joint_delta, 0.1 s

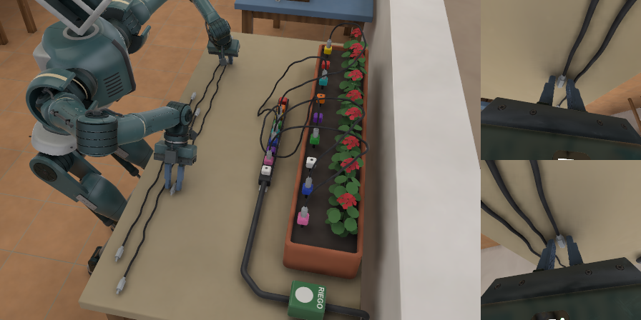R joints 118 41 -127 124 -89 91 -13, 361 -261 18, 0 -47 -88, 100 -2 0, 22. L joints 119 70 -128 124 -105 98 -39, 362 402 18, 0 47 -88, -100 -1 0, 22. Torso joints 251. Base. Camera 735 -1097 1000, -15 70 -70, 98 21 0

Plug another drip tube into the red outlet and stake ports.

R493499497498493495503500 L492499497498494492502500 B500500500
